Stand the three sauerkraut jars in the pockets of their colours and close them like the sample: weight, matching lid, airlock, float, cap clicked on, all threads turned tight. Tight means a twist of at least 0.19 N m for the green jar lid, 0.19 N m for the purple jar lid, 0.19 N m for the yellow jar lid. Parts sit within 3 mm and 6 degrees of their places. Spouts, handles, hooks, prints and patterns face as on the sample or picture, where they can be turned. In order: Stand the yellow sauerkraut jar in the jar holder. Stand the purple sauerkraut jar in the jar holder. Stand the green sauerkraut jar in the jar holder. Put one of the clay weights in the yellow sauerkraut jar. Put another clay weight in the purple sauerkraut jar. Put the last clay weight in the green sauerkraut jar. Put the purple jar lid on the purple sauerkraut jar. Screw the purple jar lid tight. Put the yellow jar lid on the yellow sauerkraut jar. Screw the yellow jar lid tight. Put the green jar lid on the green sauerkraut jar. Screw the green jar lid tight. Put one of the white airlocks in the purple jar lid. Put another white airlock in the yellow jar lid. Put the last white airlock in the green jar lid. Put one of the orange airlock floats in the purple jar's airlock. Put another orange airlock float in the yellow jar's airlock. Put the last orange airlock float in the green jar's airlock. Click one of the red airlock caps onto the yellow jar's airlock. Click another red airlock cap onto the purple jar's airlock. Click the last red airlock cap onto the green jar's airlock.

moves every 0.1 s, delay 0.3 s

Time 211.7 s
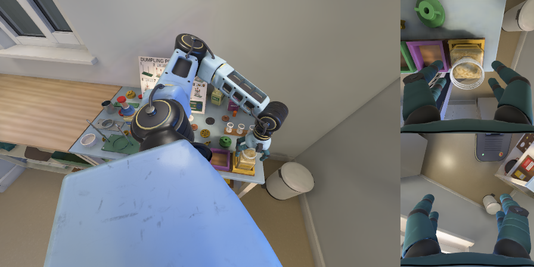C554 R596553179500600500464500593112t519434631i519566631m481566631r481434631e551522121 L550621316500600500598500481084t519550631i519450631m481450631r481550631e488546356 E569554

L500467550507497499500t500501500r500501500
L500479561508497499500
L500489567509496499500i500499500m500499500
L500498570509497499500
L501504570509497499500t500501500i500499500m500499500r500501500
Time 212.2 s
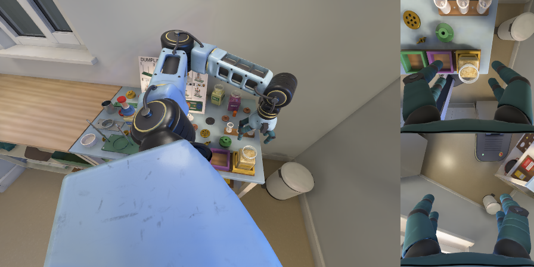C554 R596553179500600500464500593112t519434631i519566631m481566631r481434631e552522121 L550606328502600507599500483085t519551631i519450631m481450631r481550631e481544356 E569554

L501507570509497499500m500499500e492500498
L501509570509497499500i500499500m500499500r500502500e496500500
L500510570508497499500m500499500r500501500
L500512569508497499500t500501501i500499500m500499500r500501500
L500512569508497499500m500499500
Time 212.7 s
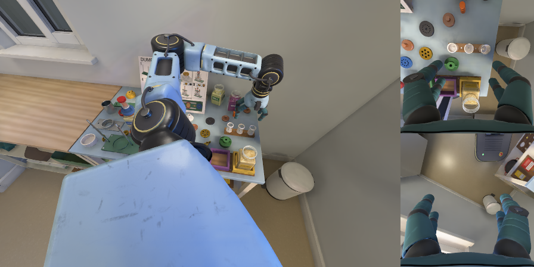C554 R596553179500600500464500593112t519434631i519566631m481566631r481434631e552522121 L551606359503598519599500488087t519552631i519449631m481449631r481551631e473546356 E569554

L500512569509497499500t500501500i500499500m500499500r500501500
L500511564508497500500
L500509558508498500500
L500507546507498499500
L500505533
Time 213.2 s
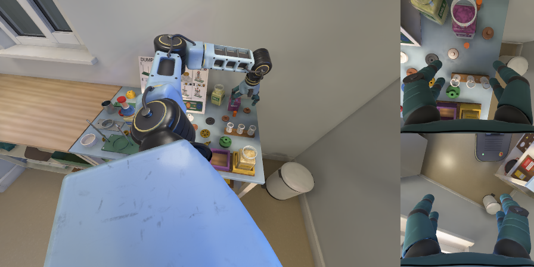C554 R596553179500600500464500593112t519434631i519566631m481566631r481434631e552522121 L551611385502596527600500492089t519553631i519448631m481448631r481552631e475546356 E569554

L499503519
L499501509502500500500
hold
hold
hold
